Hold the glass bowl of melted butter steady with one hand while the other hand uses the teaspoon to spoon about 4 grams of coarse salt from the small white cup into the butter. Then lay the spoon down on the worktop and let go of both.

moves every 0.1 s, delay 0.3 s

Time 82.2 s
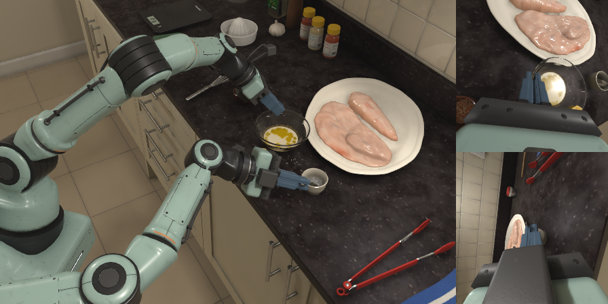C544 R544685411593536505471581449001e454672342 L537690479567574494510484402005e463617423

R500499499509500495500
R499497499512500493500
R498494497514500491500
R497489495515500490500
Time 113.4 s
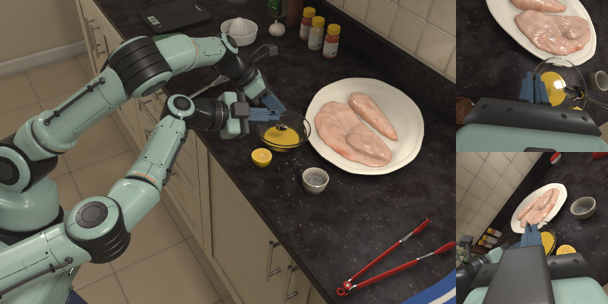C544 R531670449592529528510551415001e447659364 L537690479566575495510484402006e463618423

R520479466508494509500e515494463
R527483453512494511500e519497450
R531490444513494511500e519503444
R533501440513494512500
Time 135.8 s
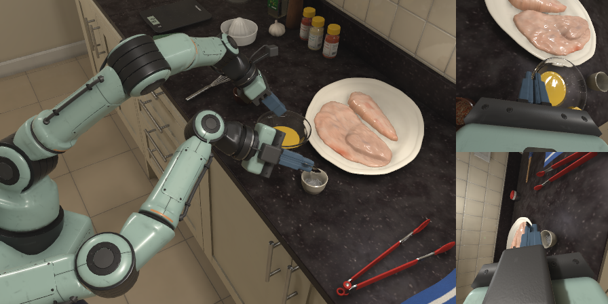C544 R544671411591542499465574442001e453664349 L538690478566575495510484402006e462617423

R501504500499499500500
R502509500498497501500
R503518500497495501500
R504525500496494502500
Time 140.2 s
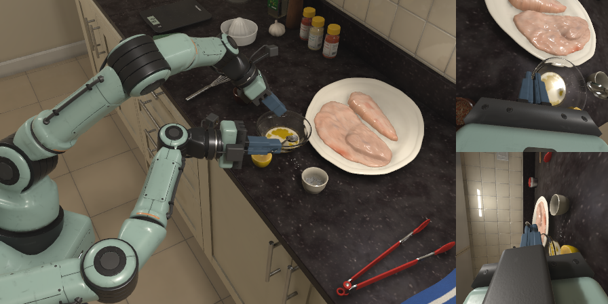C544 R530675432598515509488595470001e451674355 L538690478566575495510484402006e462617423

R503494512480488500500
R504494512480488500500
R504494513479488500500
R504495513479488500500
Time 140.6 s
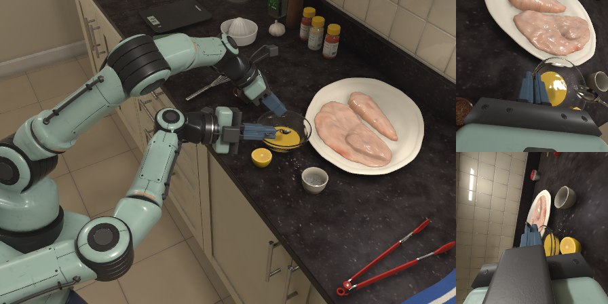C544 R529673439598518512490586450001e449669361 L538690478566575495510484402006e462617423

R503495514479488499500
R503497514479488500500
R503497515479488499500
R502497515480488500500
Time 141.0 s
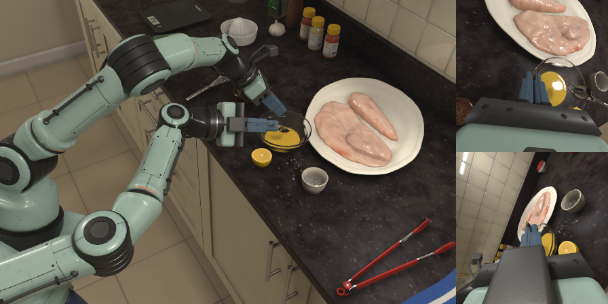C544 R530671443596522520497573431001e449664361 L538690478566575495510484402006e462617423

R502497513483489500500
R503496509487491501500
R505493503492492503500e499495501
R509489494496493505500
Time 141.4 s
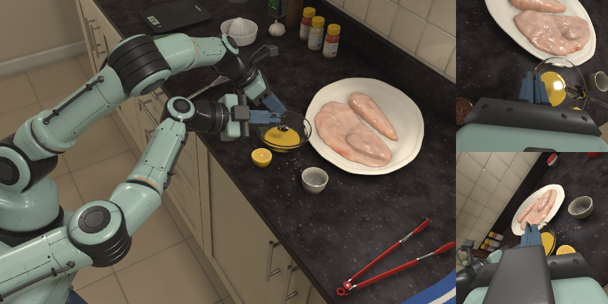C544 R531670448593527526507555417001e448660363 L538690478566575495510484402006e462617423

R515482480502493507500
R521479467508493509500
R527482454511493510500
R530491445513492512500
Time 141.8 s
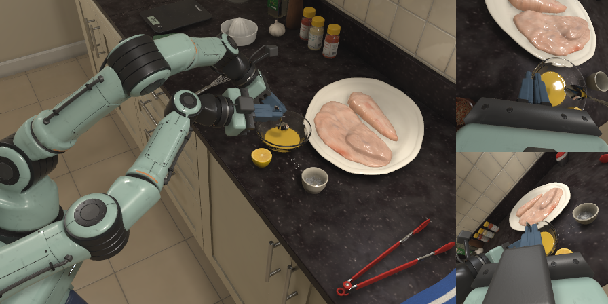C544 R532668450589533532514545412001e447658364 L538690478566575495510484402006e462617423

R533501440513492512500
R534509439514492512500e513516447
R533515441513493511500e509520455
R532519444513493511500
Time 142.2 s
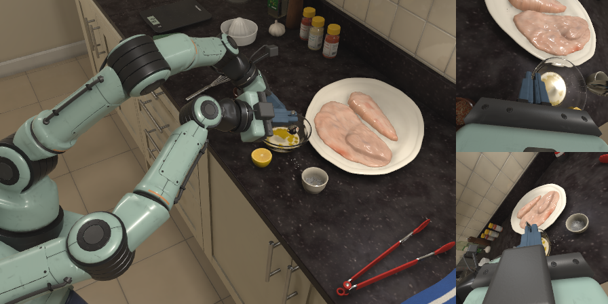C544 R540663437583538541516555418001e452656351 L538690478566575495510484402006e462617423

R527518454510494509500
R520515465508495507500
R512510480
R506505490
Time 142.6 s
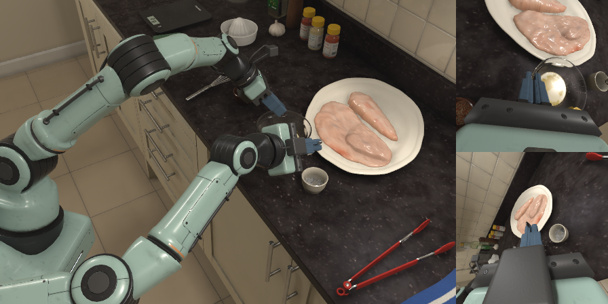C544 R550667419573542554514568428001e455661336 L538690478566575495510484402006e462617423

R502502496501500500500
hold
hold
hold
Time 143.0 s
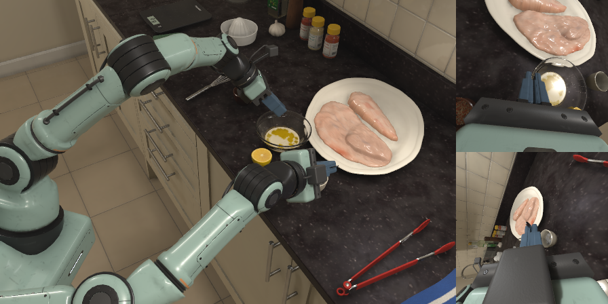C544 R555671410568542560513574434001e456664332 L538690478566575495510484402006e462617423

R500504501499500500500
R500509501498500500500
R500518502497500500500
R500525502496500499500
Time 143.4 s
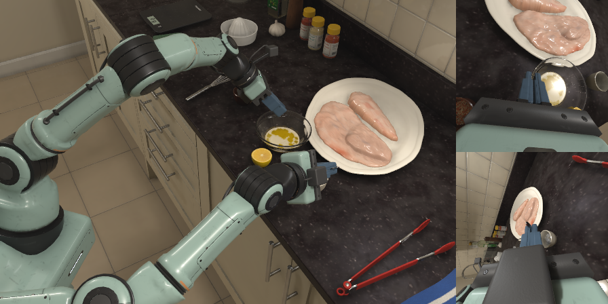C544 R555671409569541560513574434001e456664332 L538690478566575495510484402006e462617423

R500527502496500499500
R500525501
R500520500500500500500
R500517498505500501500
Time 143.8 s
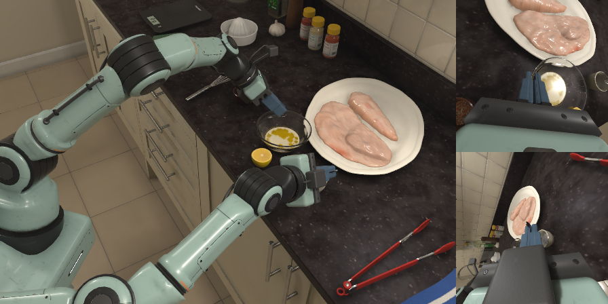C544 R555675410569543559513572432001e456666332 L538690478566575495510484402006e462617423

R500516497512500503500
R500514497518500504500
R500514498521500504500e496532491
R500513500521500504500e496532494
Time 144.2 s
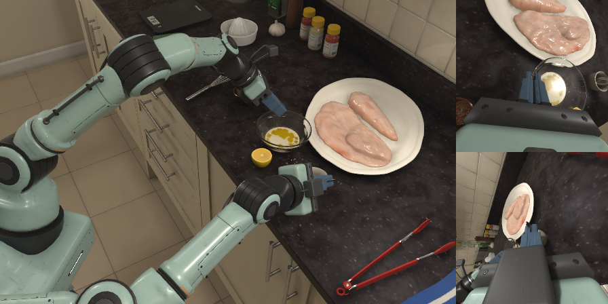C544 R555682410569543558513571431001e456669331 L538690478566575495510484402006e462617423

R500510501516500503500
R500505501510500502500
R501501500508500502500
R500498499510500502500
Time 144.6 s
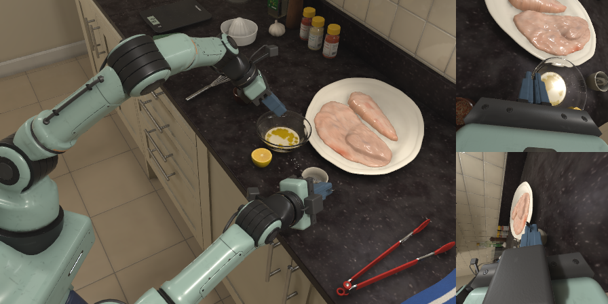C544 R555686409567533566510584447001e455678328 L538690478566575495510484402006e462617423

R500497498513500503500
R500494496516500503500
R502490493518500503500
R502486491518500503500
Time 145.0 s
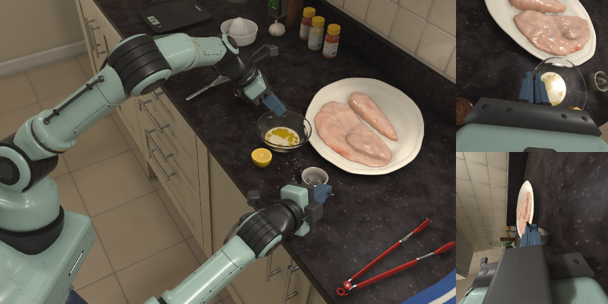C544 R555688409567527569508590457001e454682328 L538690478566575495510484402006e463617423

R502486490514500502500
R502488492509500502500
R501492494505500501500
hold
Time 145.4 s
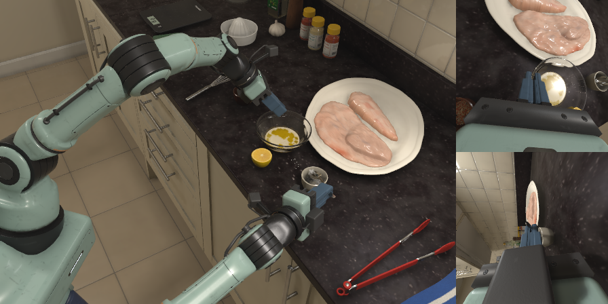C544 R555685408566516573505596474001e453687327 L538690478566575495510484402006e463617423

hold
hold
hold
hold
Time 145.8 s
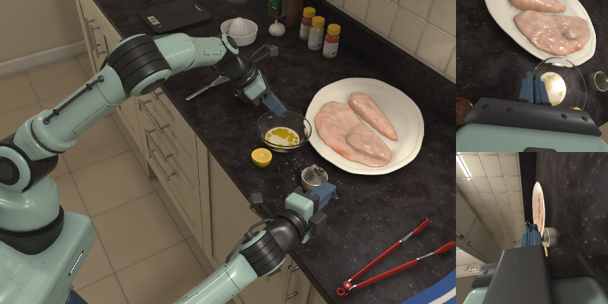C544 R556682406566511574504598482001e453688326 L538690478566575495510484402006e463617423

hold
hold
hold
hold
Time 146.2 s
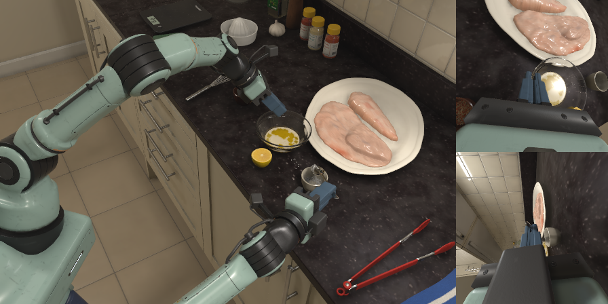C544 R556682405566511575504598483001e453688325 L538690478566575495510484402006e463617423

R496499503500503500500
R492498507499506500500
R487497510500509500500e500498487
R484496513500510500500e498506494
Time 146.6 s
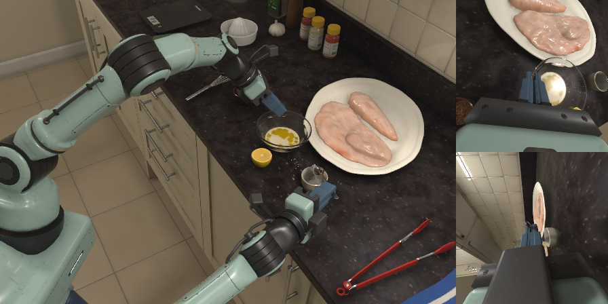C544 R556682406566511575504598482001e453688325 L538690478566575495510484402006e463617423

R484495513501511500500e494518504
R484493514501512500500
R482493516500515500500
R477491521500519500500e489528533
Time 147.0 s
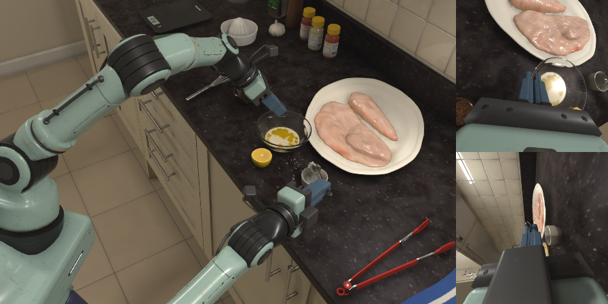C544 R553681408571512569502598481001e452688322 L538690478566575495510484402006e462617423

R471490527498523499500e492517539
R469488532495524499500e497500541
R467488537491524498500e503480543
R467489542488522498500e507461546
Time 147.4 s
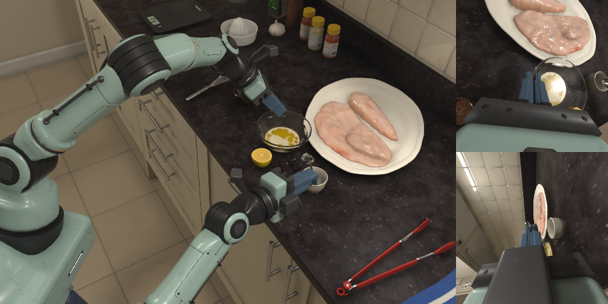C544 R547680414580512559499598481001e450696329 L538690478566575495510484402006e462617423

R470490543485519498500e507448547
R475491541482515498500e503443547
R483490534480508498500e500446539
R491490526479502498500e499456527
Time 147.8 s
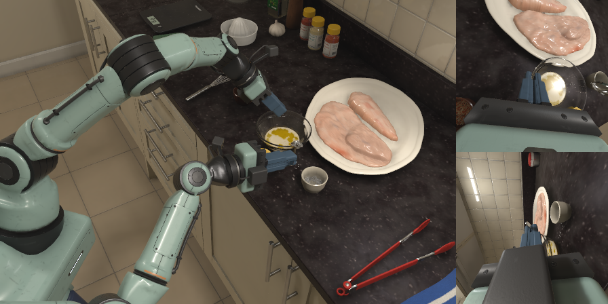C544 R537676425592515536495596474001e450693342 L538690478566575495510484402006e462617423

R497491519478496498500e499467516
R501492516477492499500e499475510
R503494515476490499500
R502495517476489499500
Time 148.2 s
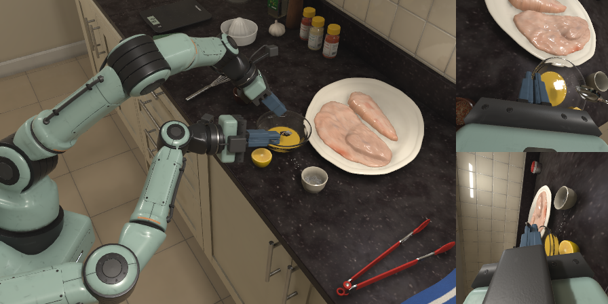C544 R530674437596518521493589456001e451677355 L538690478566575495510484402006e462617423

R501495517476489498500
R501495518476489498500
R502496518477490498500
R501496518478490499500
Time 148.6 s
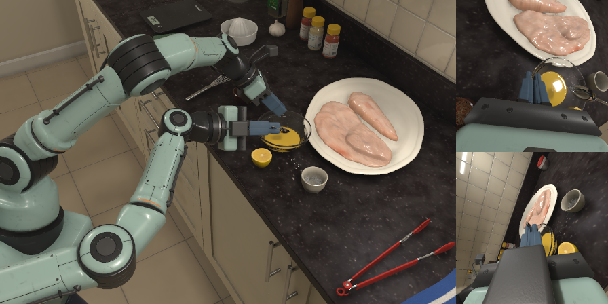C544 R531671442594523524499575434001e450669358 L538690478566575495510484402006e462617423

R501497515481491500500
R502497511485492501500
R503494502492496502500
R502490492500501503500
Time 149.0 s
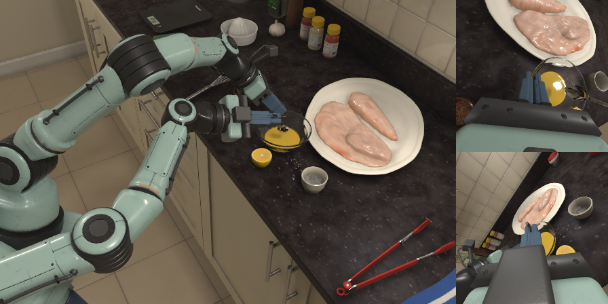C544 R531670448592528528508556418001e448663362 L538690478566575495510484402006e462617423

R501485481508507504500
R500483471514512504500e509499480
R499486463518515505500e512504475
R500493458519516505500
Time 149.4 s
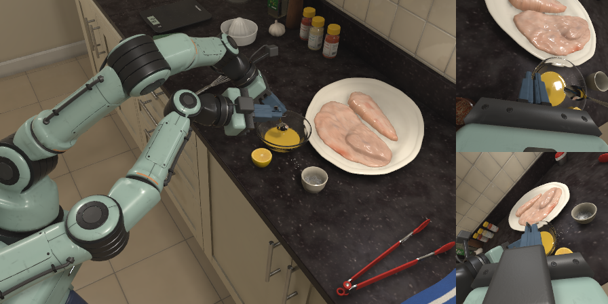C544 R532669449590533530513546412001e447659365 L538690478566575495510484402006e462617423

R500499453520516505500
R501504451519516505500 L500500500500500500524
R502507446518516504500e511517461
R503508440517515504500e510519456 L500500500500500500529
